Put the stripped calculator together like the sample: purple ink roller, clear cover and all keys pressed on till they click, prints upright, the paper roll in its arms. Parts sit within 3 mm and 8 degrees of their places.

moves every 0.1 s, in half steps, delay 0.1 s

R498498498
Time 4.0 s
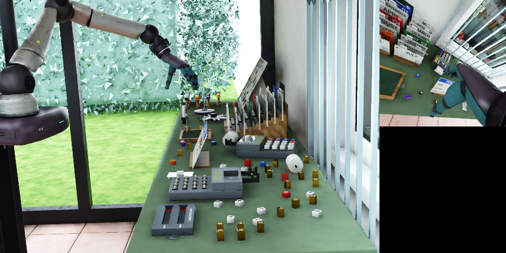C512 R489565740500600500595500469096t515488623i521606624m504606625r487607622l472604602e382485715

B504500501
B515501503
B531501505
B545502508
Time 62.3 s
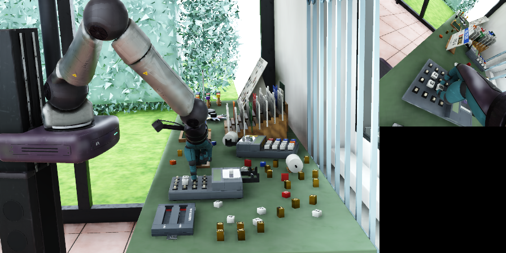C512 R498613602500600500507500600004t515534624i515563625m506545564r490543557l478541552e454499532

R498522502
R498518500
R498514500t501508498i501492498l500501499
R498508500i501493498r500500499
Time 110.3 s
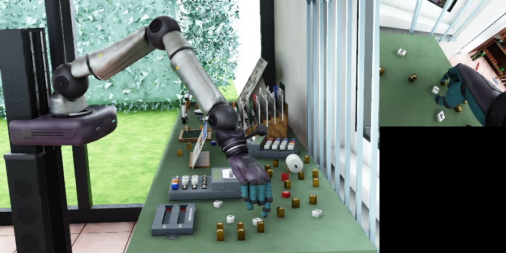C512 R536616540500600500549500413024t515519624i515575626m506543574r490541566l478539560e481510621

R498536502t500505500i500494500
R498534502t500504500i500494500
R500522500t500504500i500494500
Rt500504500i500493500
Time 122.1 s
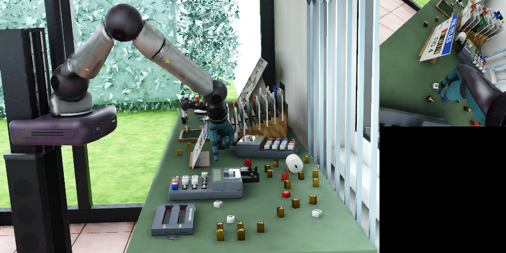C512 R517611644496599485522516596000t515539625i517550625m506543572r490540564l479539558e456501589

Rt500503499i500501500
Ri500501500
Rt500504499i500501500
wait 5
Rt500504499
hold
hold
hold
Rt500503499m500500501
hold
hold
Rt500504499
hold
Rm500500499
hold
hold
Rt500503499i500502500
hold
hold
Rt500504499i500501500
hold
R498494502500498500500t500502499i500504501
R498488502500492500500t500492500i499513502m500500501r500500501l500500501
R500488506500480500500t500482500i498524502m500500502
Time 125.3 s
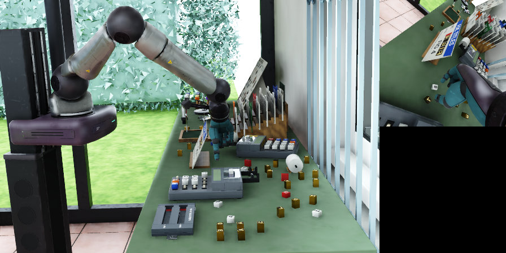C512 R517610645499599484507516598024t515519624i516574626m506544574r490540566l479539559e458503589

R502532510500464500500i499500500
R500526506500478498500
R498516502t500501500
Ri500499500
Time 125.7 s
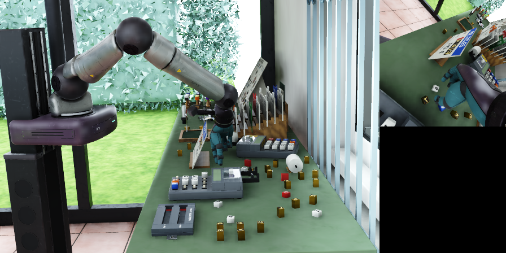C512 R518616646502599484484516597026t515518624i515576626m506544574r490540566l479539559e463511589

R498502500
hold
hold
R498514500500498500500t500505500i500494500
R498528500500496500500
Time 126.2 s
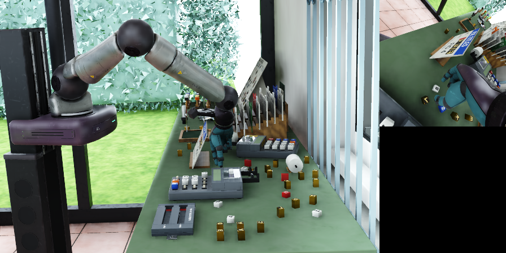C512 R518616647503599484483516597025t515519624i515575626m506544574r490540566l479539559e463511589

R498536500t500505500i500494500
R498534500t500504500i500493500
R498522500t500504500i500493500
R498512500t500504500i500493500
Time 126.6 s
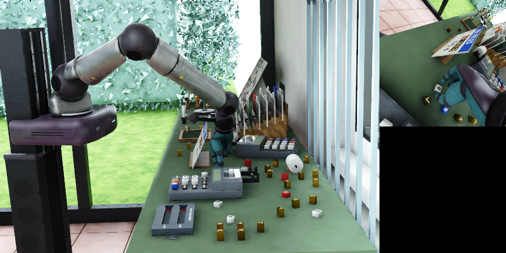C512 R518622647503599484481516597015t515525624i515567626m506544574r490540566l479539559e465515589

Rt500504500i501493500
Rt500505500i501493500
Rt500505500i501493500
Rt500502500i500496499
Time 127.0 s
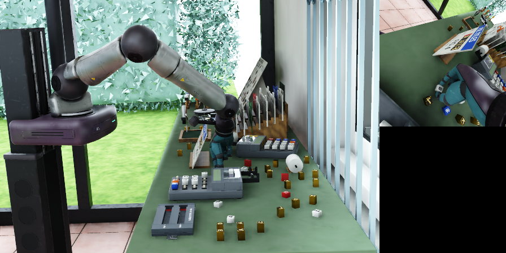C512 R518623647503599484481516597008t515528625i516560626m506544574r490540566l479539559e465515589

Rt501506498i501493497m500500499r500500499l500500499
Rt501511497i502489496m500500497r500500497l501500497
Rt501513496i502488495
Rt501513497i502487496m500500497r500500497
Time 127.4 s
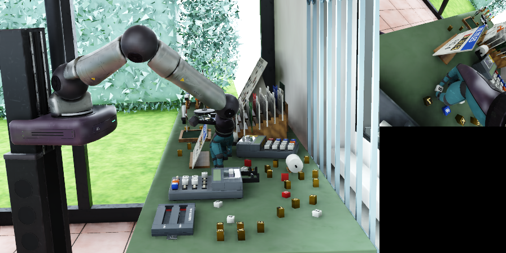C512 R518623647503599484481516597007t515529624i516558626m506544572r490540564l479539557e466515589

R498496500m500500497r500500497l501500498
R498482498500504500500i502488496m500500497l500500498
R498464496500512500500m500500497r500500497l500500498
R496448488500532500500t501513496m500500497r500500497l500500498
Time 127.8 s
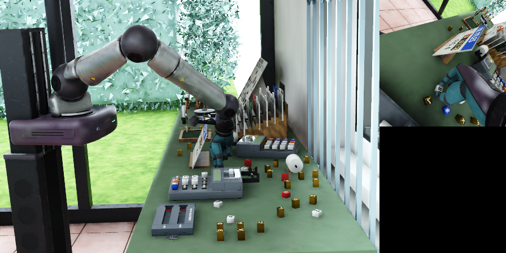C512 R518622647503599484482516597006t515529625i516557626m506544569r490540561l479539555e465514589

R492440478500552500500
R491446470500570500500m500500497r500501498l500501498
R489454466502582500500
R489464466502588500500
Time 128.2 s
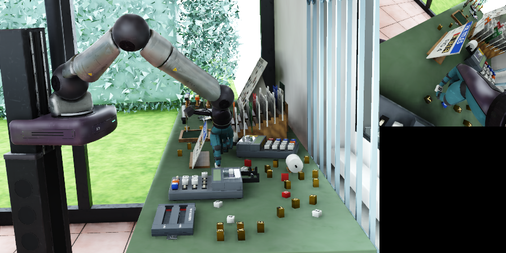C512 R517614644500599484503516599006t515529624i516557626m507544566r490540558l479540553e459506588

R491472466502590500500m500501498r499501499l500501499
R491476464500590500500
R491480464500590500500
R489482462500590500500m500500499r500501499l500501499
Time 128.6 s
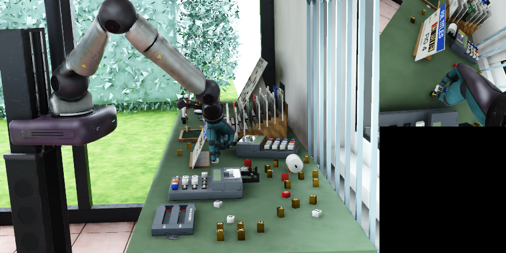C512 R516609638491599487553516583007t515529624i516557626m507545564r490541557l478541552e451491592

R487484464500590500500
R487484462498590498500
R489486464498590498500
R489486462498590500500
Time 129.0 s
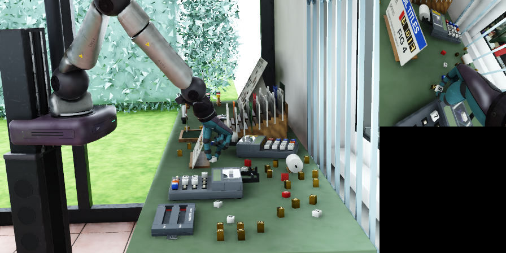C512 R514607633486599492582516554007t515529624i516557626m507545563r490542556l478542551e448482601

R489488462500590500500
R487488462500590500500
R487488462498590498500
R487488462498590498500
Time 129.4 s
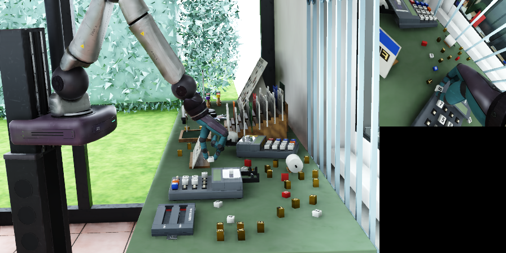C512 R512605627484599500599516504007t515529624i516557626m507545563r490542556l478542551e450472624

R487488462498590500500
R487490462498590500500
R485490462498590500500
R485492464498588500500
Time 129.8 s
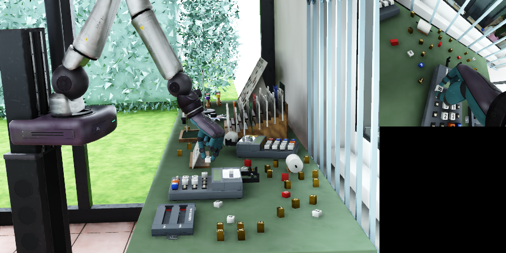C512 R510604622486599508589516457007t515529624i516557626m507545563r490542556l478542551e453472647

R485492464498588500500
R485496464498588500500
R485498464498590500500
R485500466498590500500
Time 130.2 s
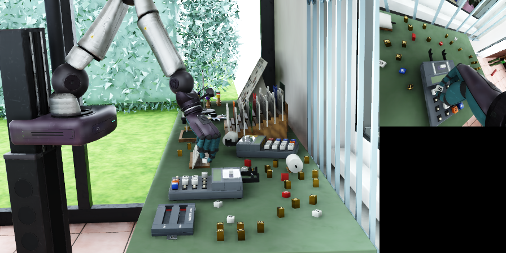C512 R508604616490599513559516421007t515529624i516557626m507545563r490542556l478542551e457480671

R487502466498590500500
R487508468498584500500
R487516470498574500500t502512497r500501499
R488524478500556500500
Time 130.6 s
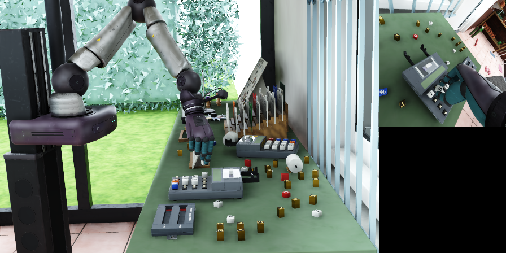C512 R506604611497599515517516403007t515529624i516557626m507545563r490542556l478542551e462495688

R490528484500538500500
R492524490
R496514494500510500500
hold
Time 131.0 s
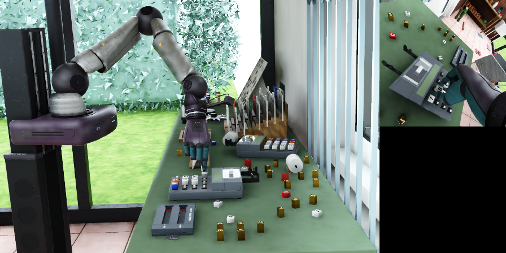C512 R505608609501599516497516401007t515529624i516557626m507545563r490543556l478542551e465501690

hold
hold
R496510498500502500500t502515496i502486495
R494522498t502518495i503483494
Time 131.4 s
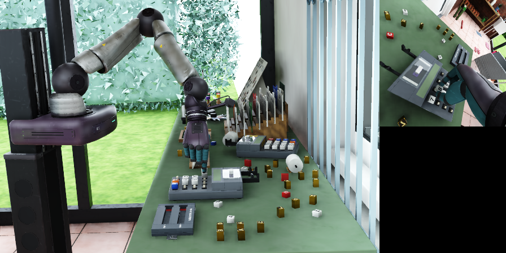C512 R505609609501599515495515401007t515529624i516557626m507545563r490543556l478542551e466502690

R494528498500504500500t502519494i503483493
R496528498
R498526498
R498522498
